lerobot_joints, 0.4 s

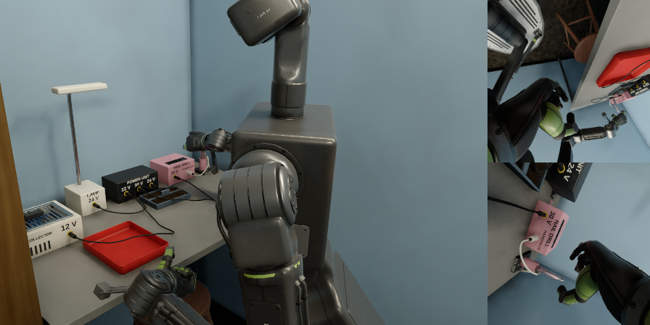R joints -17 53 27 96 0 -43 -23, 400 -725 152, 6 -95 -32, 100 8 -5, 41, tips 15 8 117, 15 85 118, 6 44 74, -10 40 66, -21 39 59. L joints -16 13 -17 130 65 -79 128, 260 -32 98, 11 -97 19, 12 21 97, 14, tips 17 -27 106, 17 -67 107, 7 -44 74, -10 -41 66, -22 -39 59. Torso joints 426. Base. Camera -28 733 624, 16 -93 -33, -98 -18 2
{"right_j1.pos": -17.0, "right_j2.pos": 52.7, "right_j3.pos": 27.4, "right_j4.pos": 95.7, "right_j5.pos": -0.3, "right_j6.pos": -43.3, "right_j7.pos": -23.2, "right_grip.pos": 43, "right_thumb_x.pos": 15.0, "right_thumb_y.pos": 8.1, "right_thumb_z.pos": 117.3, "right_index_x.pos": 15.0, "right_index_y.pos": 85.2, "right_index_z.pos": 118.3, "right_middle_x.pos": 6.2, "right_middle_y.pos": 43.6, "right_middle_z.pos": 74.0, "right_ring_x.pos": -9.8, "right_ring_y.pos": 40.3, "right_ring_z.pos": 66.0, "right_little_x.pos": -21.1, "right_little_y.pos": 38.8, "right_little_z.pos": 59.4, "left_j1.pos": -15.6, "left_j2.pos": 12.9, "left_j3.pos": -16.6, "left_j4.pos": 129.6, "left_j5.pos": 65.4, "left_j6.pos": -79.3, "left_j7.pos": 128.0, "left_grip.pos": 15, "left_thumb_x.pos": 17.0, "left_thumb_y.pos": -26.6, "left_thumb_z.pos": 106.2, "left_index_x.pos": 17.4, "left_index_y.pos": -67.4, "left_index_z.pos": 107.5, "left_middle_x.pos": 6.7, "left_middle_y.pos": -44.0, "left_middle_z.pos": 73.6, "left_ring_x.pos": -9.7, "left_ring_y.pos": -40.6, "left_ring_z.pos": 65.8, "left_little_x.pos": -21.7, "left_little_y.pos": -39.2, "left_little_z.pos": 59.0, "t1.pos": 425.8, "forward.pos": 0.0, "left.pos": 0.0, "turn_left.pos": 0.0}

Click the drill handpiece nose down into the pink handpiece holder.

{"right_j1.pos": -28.0, "right_j2.pos": 45.2, "right_j3.pos": 35.5, "right_j4.pos": 115.8, "right_j5.pos": -2.4, "right_j6.pos": -53.5, "right_j7.pos": -24.0, "right_grip.pos": 43, "right_thumb_x.pos": 15.0, "right_thumb_y.pos": 8.2, "right_thumb_z.pos": 117.1, "right_index_x.pos": 15.0, "right_index_y.pos": 85.5, "right_index_z.pos": 118.4, "right_middle_x.pos": 6.2, "right_middle_y.pos": 43.6, "right_middle_z.pos": 74.1, "right_ring_x.pos": -9.8, "right_ring_y.pos": 40.3, "right_ring_z.pos": 66.1, "right_little_x.pos": -20.8, "right_little_y.pos": 38.9, "right_little_z.pos": 59.0, "left_j1.pos": -15.6, "left_j2.pos": 12.8, "left_j3.pos": -16.6, "left_j4.pos": 129.6, "left_j5.pos": 65.3, "left_j6.pos": -79.3, "left_j7.pos": 128.1, "left_grip.pos": 15, "left_thumb_x.pos": 17.3, "left_thumb_y.pos": -26.0, "left_thumb_z.pos": 106.3, "left_index_x.pos": 17.4, "left_index_y.pos": -67.5, "left_index_z.pos": 107.4, "left_middle_x.pos": 6.7, "left_middle_y.pos": -44.0, "left_middle_z.pos": 73.3, "left_ring_x.pos": -9.8, "left_ring_y.pos": -40.8, "left_ring_z.pos": 65.3, "left_little_x.pos": -21.4, "left_little_y.pos": -39.3, "left_little_z.pos": 58.6, "t1.pos": 425.7, "forward.pos": -0.1, "left.pos": 0.1, "turn_left.pos": 0.0}
